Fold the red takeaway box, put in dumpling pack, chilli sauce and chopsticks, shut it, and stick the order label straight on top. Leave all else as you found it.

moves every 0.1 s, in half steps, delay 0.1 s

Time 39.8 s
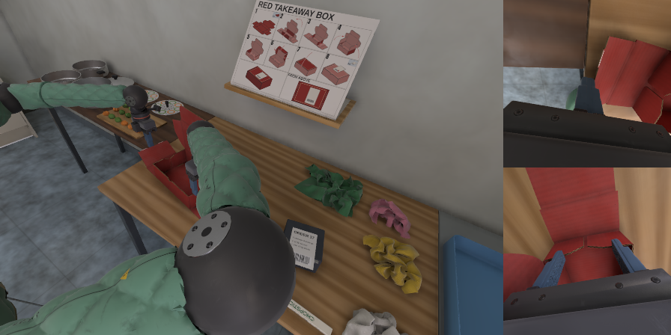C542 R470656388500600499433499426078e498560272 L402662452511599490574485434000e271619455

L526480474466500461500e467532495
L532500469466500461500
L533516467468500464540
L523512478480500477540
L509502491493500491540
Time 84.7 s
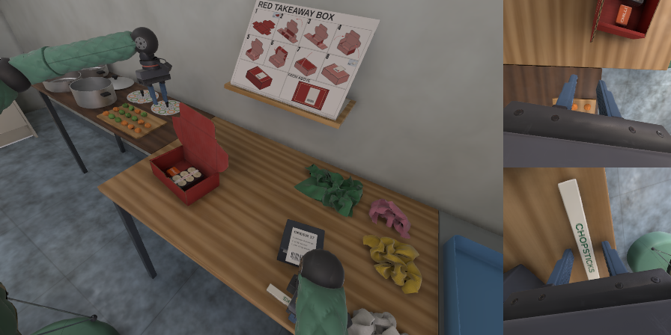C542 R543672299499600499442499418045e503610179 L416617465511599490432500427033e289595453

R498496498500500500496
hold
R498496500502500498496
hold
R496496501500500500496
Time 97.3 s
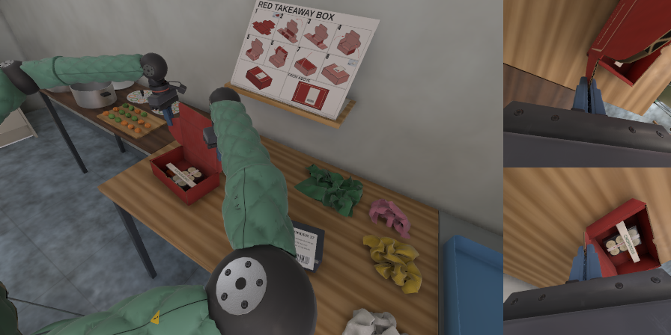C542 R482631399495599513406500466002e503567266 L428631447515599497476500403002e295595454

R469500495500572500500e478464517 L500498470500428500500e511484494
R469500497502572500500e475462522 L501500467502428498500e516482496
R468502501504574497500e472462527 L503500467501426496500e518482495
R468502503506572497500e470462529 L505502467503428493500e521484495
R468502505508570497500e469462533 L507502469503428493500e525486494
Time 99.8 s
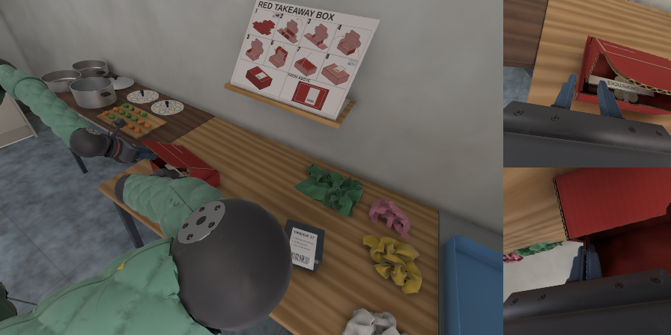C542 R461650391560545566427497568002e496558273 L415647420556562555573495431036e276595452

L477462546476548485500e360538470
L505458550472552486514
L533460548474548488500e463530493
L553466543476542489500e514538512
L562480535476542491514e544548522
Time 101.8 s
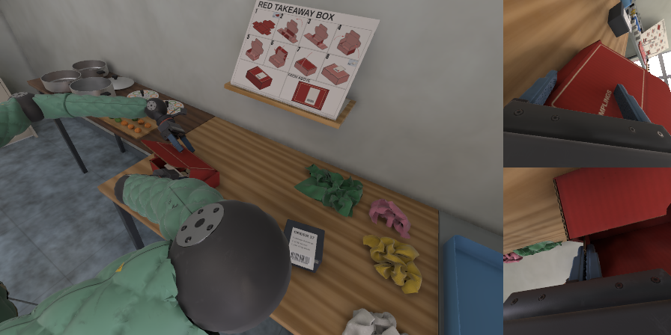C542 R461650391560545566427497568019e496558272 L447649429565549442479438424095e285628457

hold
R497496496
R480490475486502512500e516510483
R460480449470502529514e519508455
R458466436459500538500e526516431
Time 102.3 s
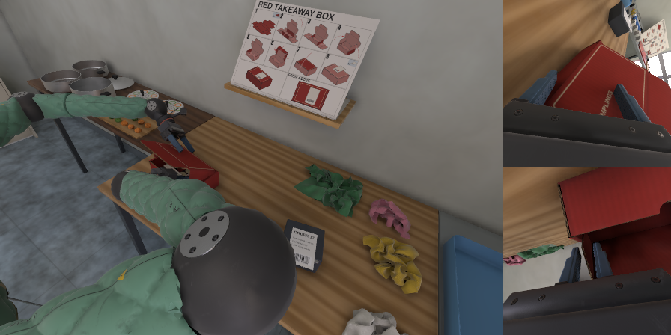C542 R458649388557555562428498569032e497558270 L447649429565549442479438424095e285628457

R466452434456498543515e533542426
R463444445453498548500e539562448
R457444456451498548514e524546486
R444440474449498548500
R429434488449498548514
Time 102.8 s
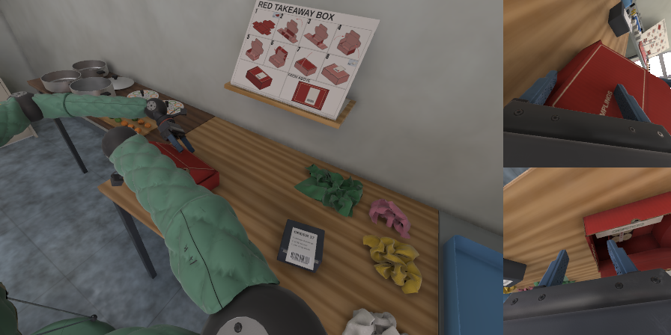C542 R446636373525592529428498569065e504566255 L447649429565549442479438424095e285628457

R426442503449498548500
R429448515447496548514
R440464531449496548500
R448480546449498548515e482538624
R456494559447498548500
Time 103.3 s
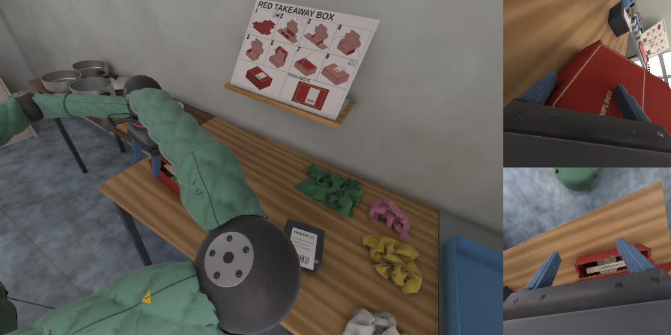C542 R429623377482597482427499568103e501567274 L447649429565549442479438424095e285627457

R462504568448498546500
R475506550464500532500
R489502520484500515500
hold
hold
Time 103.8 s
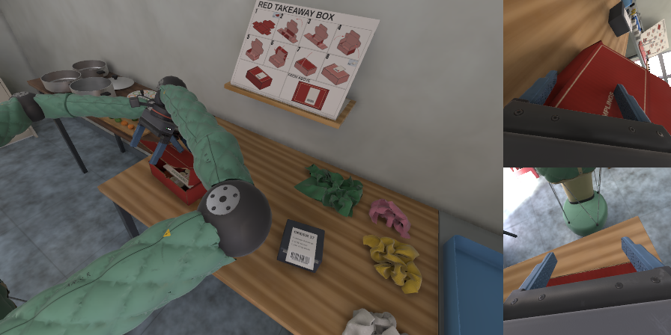C542 R422624390458578453426500567108e496578299 L447650429565549442479438424095e285627457

hold
hold
R502502500
R502502500
hold
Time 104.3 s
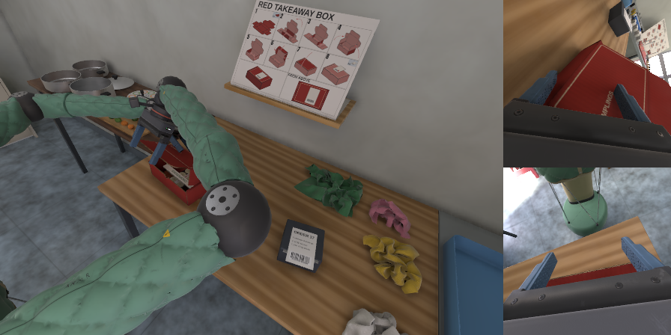C542 R422624390458578453426500567108e496578299 L447649429565549442479438424095e285627457

R500498498
hold
hold
R507506505
R514514512
R514516512
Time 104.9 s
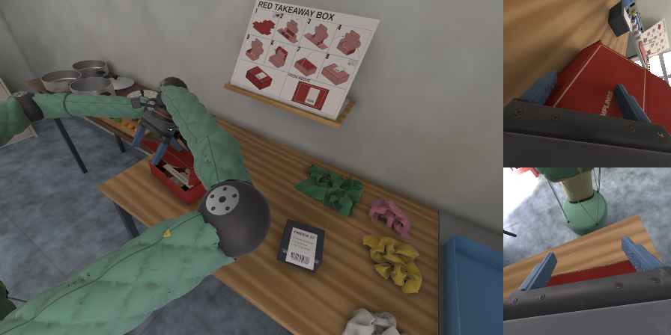C542 R424626392458578453426500567108e496579300 L447649429565549442479438424095e285627457

R509512507
R505516503502500498500
R502526498503500495500
R497544494507500493500
R497558494509502491500e505516503
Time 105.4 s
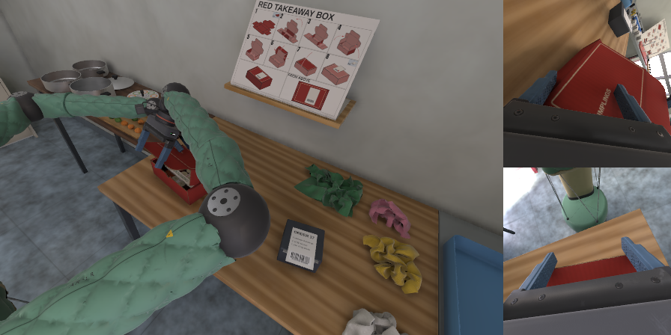C542 R424631392459579454425500567108e496581301 L447649430565549442479439424096e285627457

R502556500512502488500e502510502
R507546507516502485500
R512538510516502483500
R514536512516502483500
R517534516521502481500
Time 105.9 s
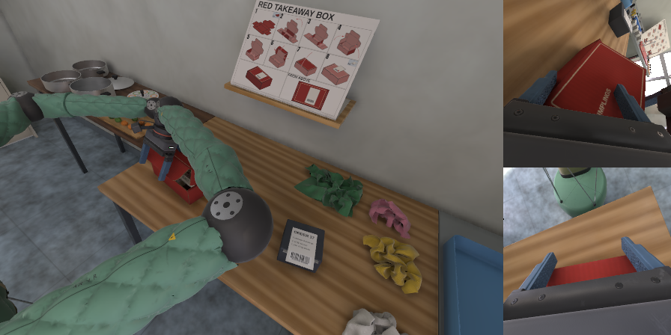C542 R424645393469588464425500566108e498582300 L447649430565549442479439424096e285627457

R519530517527502478500
R521526519530502473500
R524522523532502471500
R524512523528502473500
R521504519525502478500e492478499
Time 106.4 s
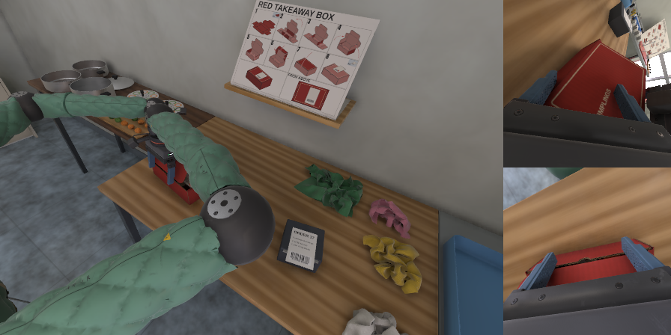C542 R430653399490599489426500567108e497578297 L447649430565549442479439424095e285627457

R514500514520500483500 L497502494504504499500
R509496509518500485500 L495502493509506495500
R507494505518502485500 L495506491511508490500
R504494501518502485500 L493508491515512490500
R502494500520502483500 L491508491518514487500
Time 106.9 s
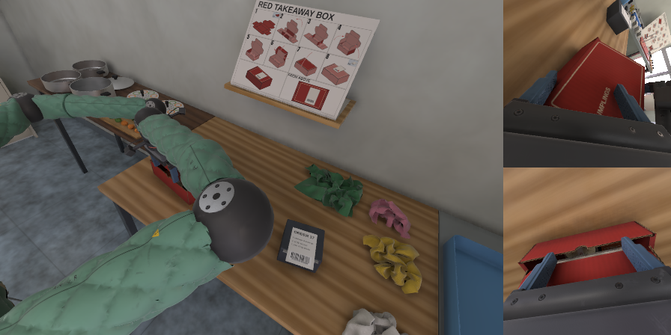C542 R433654402507599508425500567108e496571294 L446649429565549442471446421095e284629456

R502492500523502478500 L491510491522516483500
R502494500525500476500 L489510492523518480500
R501492494525500478494 L489512492525520480500
R498482458514496488500e500480472 L491512493523518480500e502522500
R499470423500488498478 L491514493522516483500
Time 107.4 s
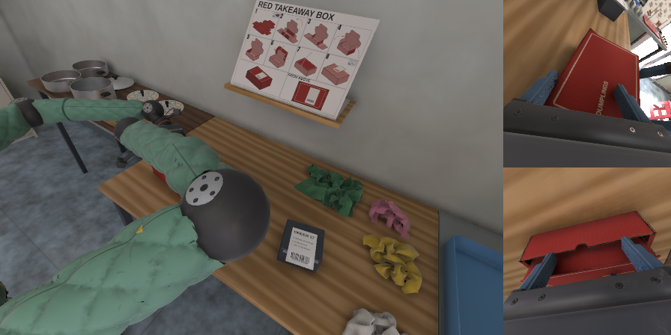C542 R433653401523594526425500566102e494565291 L444652428565549442452467419095e282634456

R523466410488478504500 L491510493522516483500
R550466416482470505484 L493510495520514483500
R563468420479466505500e538524403 L496510499516512485500
R565468419479466507485e530524406 L496508501515512490500
R565466419479464507500 L498504500509508495500
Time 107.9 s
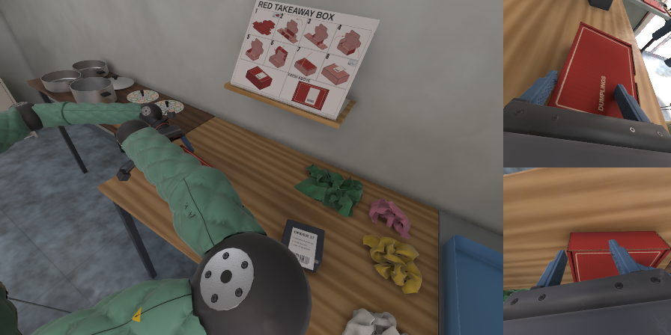C542 R444644379515597519411505545060e501564267 L442654428565549442438489422095e280638456

R561468424479466505500 L500504500504502497500
R538482454486480504500
R513492482
hold
hold
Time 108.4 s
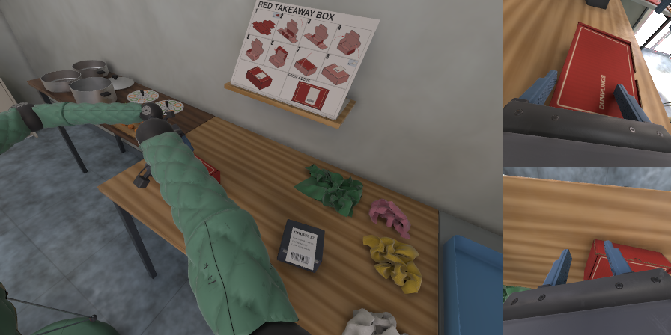C542 R454639366509599511404505526055e506569249 L442654428564549441437491423095e281639456

hold
hold
R500496498
R499494496
hold
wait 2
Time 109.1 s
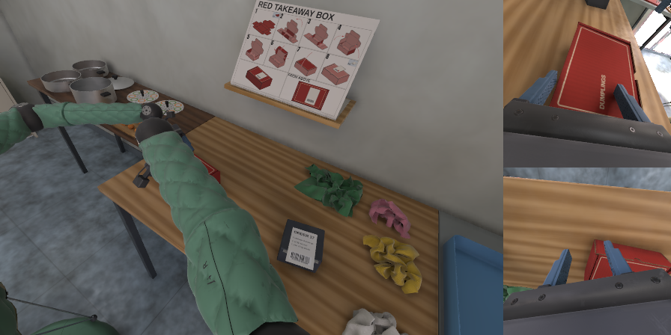C542 R454639366509599510404506527055e506569249 L442654428564549441437491423095e281639455

R535502475510512513497e516534445 L482468517
R571504451518524526494e527568383 L466432531506500501486
R589502436523528531500e525586359 L473416520516502510500
R588500438525528531497e514588364 L488432502526502522466
R586502443523526531500e503584374 L501460494533504533500
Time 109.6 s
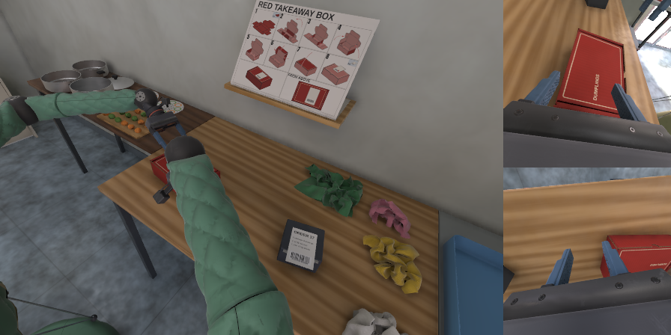C542 R472640355491596526412480544046e511585219 L437640433559560446437493423065e279627456

R585504447523526531497e493580386 L509488491538504539475
R587502448523528531500e486576391 L512498486543504542500e587412497
R585500445523528531500e481572400 L510500484543504542480e591410488
R583500445523526529500e474562411 L510498486543504542500
R583500447523526529494 L510498486543504542480
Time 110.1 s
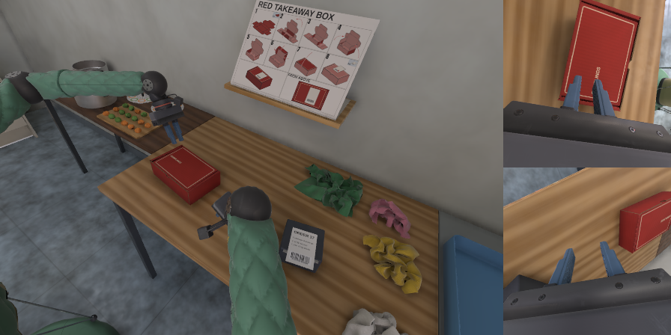C542 R494641342475584548434449555043e507603192 L439639430531590470436497423021e295607456

R587498446523528531500 L510498486543506542500
R587498446521526529500 L508498489538504539500
R589498446523526529500 L505496493524502525500
R587496446523528531495 L500496498509502509500
R587496446523528531500
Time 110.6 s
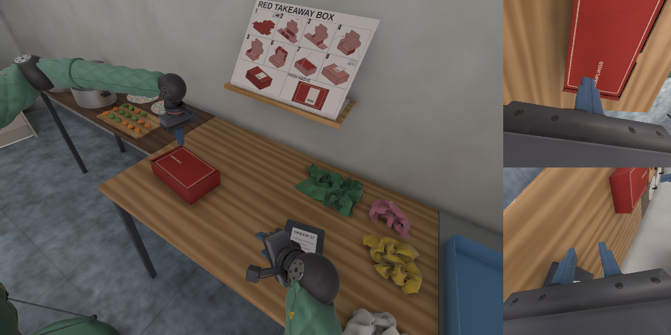C542 R519641327468563571467422554032e498618170 L442639427501600499434500425000e316590450

R589494446523528529497 L496498501500500500500
R591496446523528529500
R591504448523526531500
R570530465518520524500
R548552483513516516500
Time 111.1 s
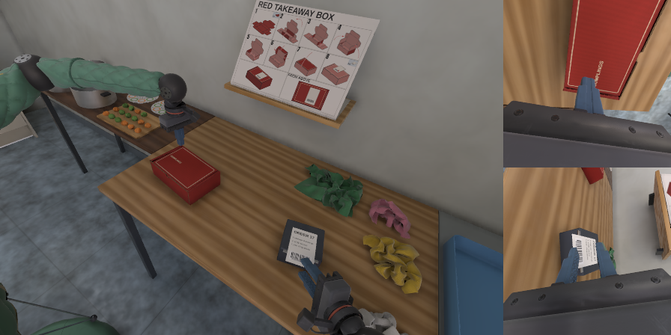C542 R544642312473537589504408540029e490625158 L442639427500600500433500426000e317590450

R521538495507510509500
R504510499
hold
hold
L498498498
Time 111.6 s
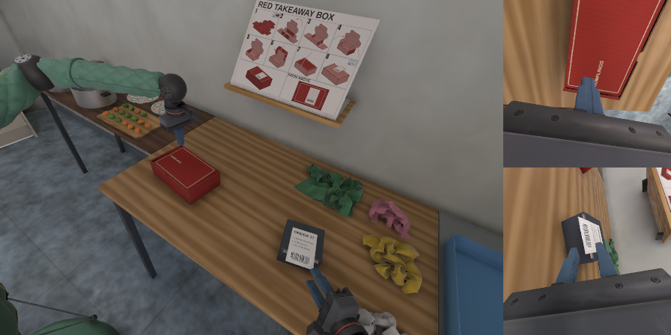C542 R549649311477532592512407535029e489626157 L442639427500600500433500426000e317590450

hold
R494496501 L496500501
R494496503
hold
R496494501
hold
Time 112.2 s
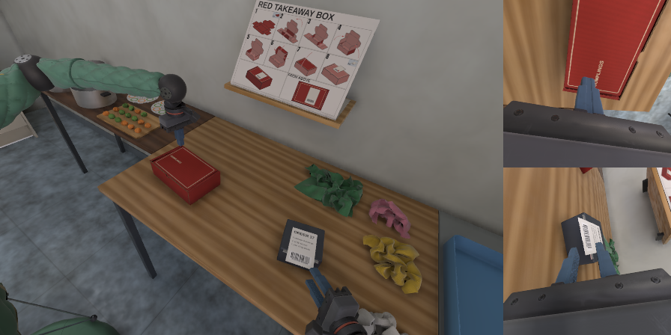C542 R548649312477532592512407535029e489626157 L442639427500600500433500426000e317590450

hold
R489504518
R481510537
R481512545
R482512543
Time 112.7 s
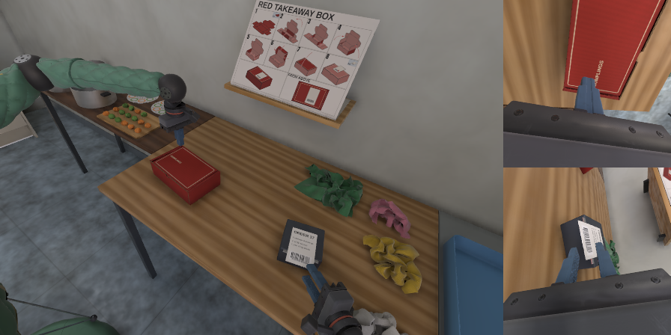C542 R546651317477532592512407535029e492625160 L442639427500600500433500426000e317590450

R487508534e523488531
R491504524e518488526
R494500511e513492520
hold
hold
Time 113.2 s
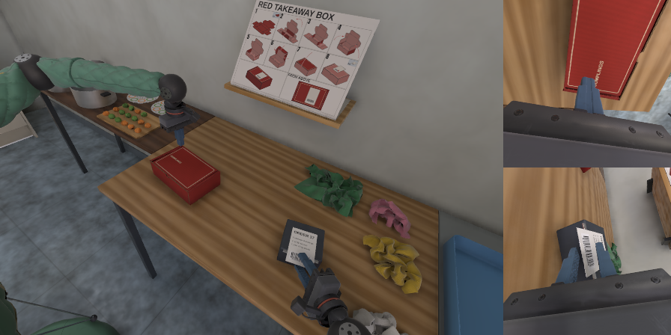C542 R544654324477532592512407535029e494624163 L442639427500600500433500426000e317589450

R498496500500500500471
hold
hold
hold
hold
hold
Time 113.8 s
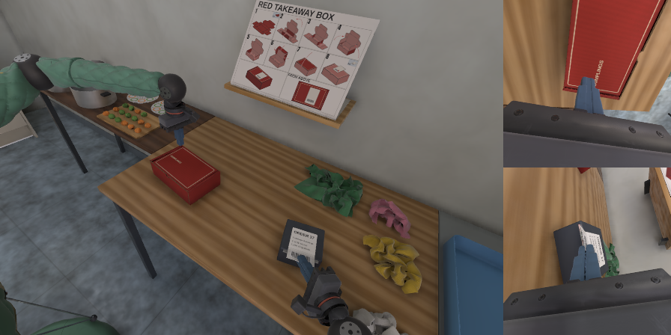C542 R544652324477531592512407534000e494624164 L442639427500600500433500425000e317589450

R498508498
hold
hold
R494496489
R489480483496500501500
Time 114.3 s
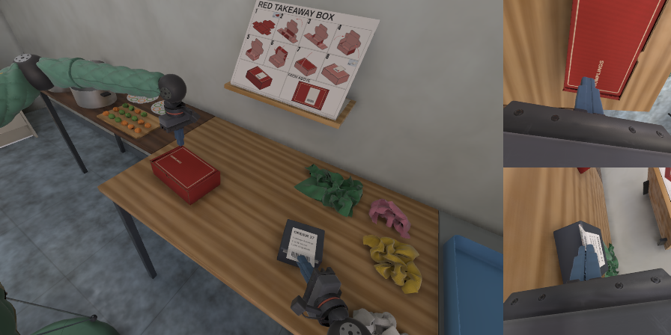C542 R544652324477530593511406533000e494624163 L442639427500600500433500426000e317589450

R477444495510502497500
R463418520523504491500
R440440547519506491500
R423478568513508494500
R415496578512510496500
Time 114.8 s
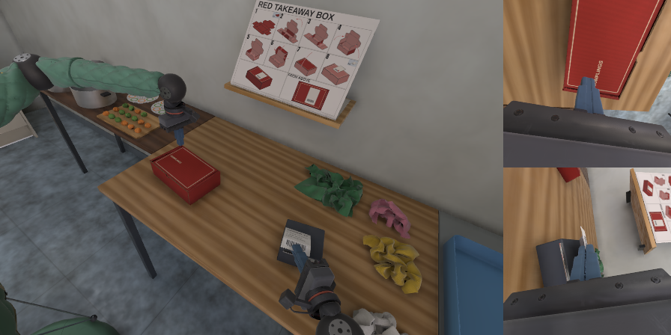C542 R534640330482520596508403521000e493624162 L442639427500600500433500426000e317589450

R414498574510510497500
R411498570508510497500e529486542 Le512506498
R413496568508512497500
R404492575506512497500
R404496575502510500500
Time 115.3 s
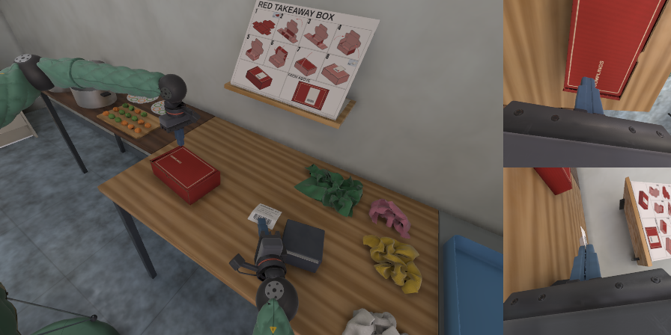C542 R514640347491512599507401513000e498622169 L442639427500600500433500426000e317589450

R410494572500510500500
R411496570500512500500
R411496568500512500500
R411498568500510500500
R409496570500510500500
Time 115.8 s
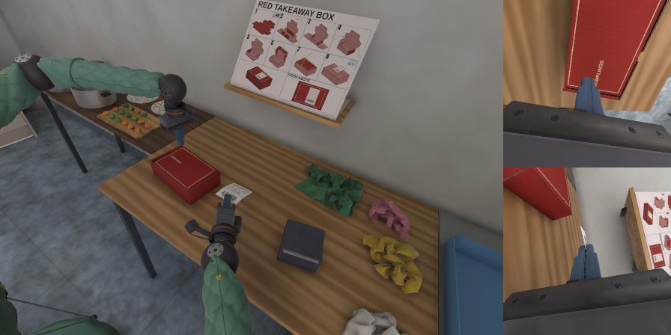C542 R486640369503512599508401512000e510608196 L442639427500600500433500426000e317589450

R408498572500510500500
R411496570500510500500e525468642
R411498568500510500500e520466645
R409496570500512498500e513468656
R409496570500512498500e504474661
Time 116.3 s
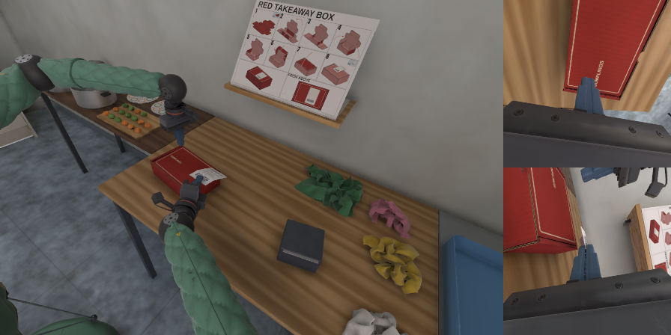C542 R462641389512512599509401511000e516598234 L442639427500600500433500426000e317589450

R409496570500510500500e492480663
R419498565500510500500e486484648
R445498541e488494597
Re497504531
R499494496
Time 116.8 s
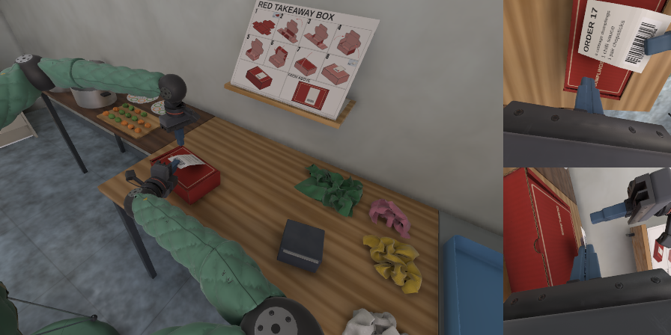C542 R444641404520513597510401511000e513594262 L442639427500600499433500426000e318589449

hold
hold
hold
R500498500
L498498498
